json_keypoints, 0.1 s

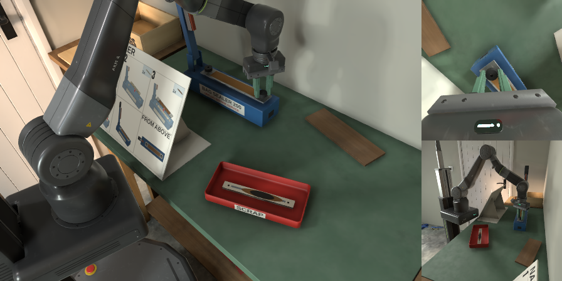R 642 68 101, 0 0 -100, -97 25 0, 27. Base. Camera 144 -604 736, 29 64 -71, 87 -48 -7
{"arm": {"points": [641.9, 68.1, 221.2, 664.4, 62.7, 101.2, 619.2, 74.2, 101.2]}, "base": [0.0, 0.0, 0.000]}

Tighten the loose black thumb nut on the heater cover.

{"arm": {"points": [642.2, 66.8, 220.4, 659.3, 56.1, 100.4, 625.1, 78.1, 100.4]}, "base": [-0.1, 0.0, 0.000]}
